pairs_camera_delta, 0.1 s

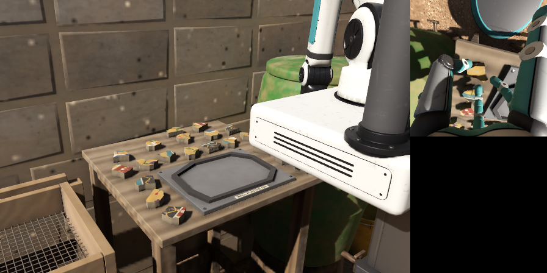R 291 69 1051, -2 93 37, -99 -5 9, 51, tips 0 -34 147, 113 -37 129, 20 27 147, -20 27 147, -113 -37 129. Base. Camera 488, 1 -93 -37

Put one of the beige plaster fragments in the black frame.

position x=+0 y=+11 z=+4 rotation rx=-0.1 ry=+0.5 rz=+0.1 grip=+1 index index_x=+0 index_y=+0 index_z=+0 middle middle_x=+0 middle_y=+0 middle_z=+0 ring ring_x=+0 ring_y=+0 ring_z=+0 little little_x=+0 little_y=+0 little_z=+0
